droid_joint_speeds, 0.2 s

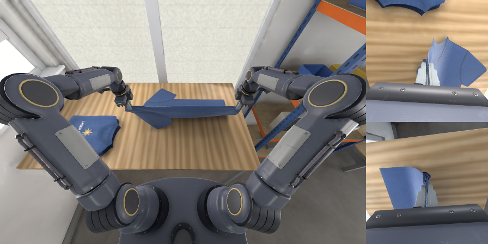R joints 12 32 5 82 -25 60 -86, 544 -316 206, 10 0 -100, -100 0 -10, 4. L joints 11 32 6 83 -26 60 -85, 544 306 205, 10 0 -100, 100 0 10, 4. Torso joints 550. Base. Head 0 54. Camera 46 0 754, 58 0 -81, 0 -100 0

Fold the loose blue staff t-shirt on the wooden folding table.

[0.09, -0.17, -0.04, 0.53, -0.07, -0.53, 0.07, 0.99, 0.07, -0.15, -0.04, 0.49, -0.07, -0.45, 0.08, 0.99, 0.000, 0.000, 0.000, 0.00, 0.00, 0.00]
